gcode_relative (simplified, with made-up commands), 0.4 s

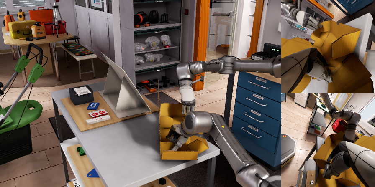R 590 -141 66, 0 0 -100, -9 100 0, 0, tips 18 38 121, 19 63 123, 7 47 79, -11 44 71. L 672 91 29, 44 6 -89, -14 99 0, 0, tips 19 -44 121, 20 -58 122, 7 -49 66, -11 -47 60. Base. Camera 664 1046 692, 13 -91 -39, -99 -13 -2

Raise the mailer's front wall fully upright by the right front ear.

T1 G91 G1 X0.0 Y0.0 Z0.0 A0.0 B0.0 C0.0 S0.0
T1 M100 (thumb) 0.6 8.4 -2.2
T1 M100 (index) 1.1 -7.6 -2.8
T1 M100 (middle) 0.4 0.2 -0.8
T1 M100 (ring) 0.0 -0.1 -0.8
